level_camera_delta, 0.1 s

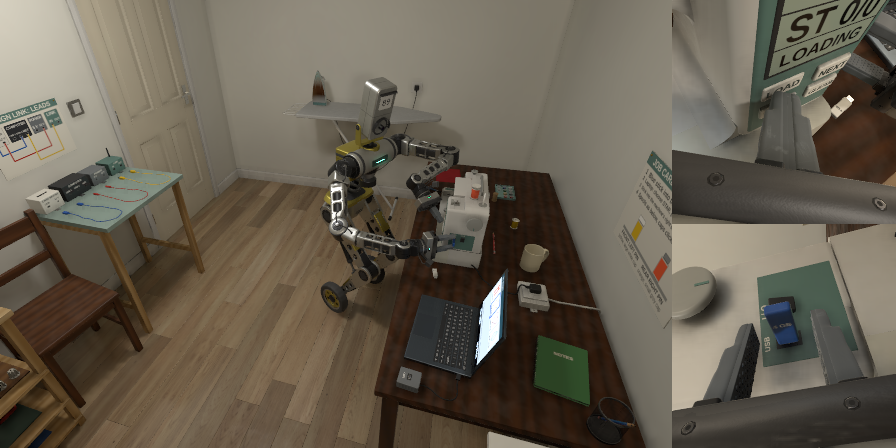R 448 945 1231, 97 0 23, 0 100 0, 42. L 431 922 1362, 46 53 -71, -84 0 -55, 0. Base. Camera 1090, -1 57 82, 100 3 0

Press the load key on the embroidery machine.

R500500500500500500500 L507500498500500500501 B500500500
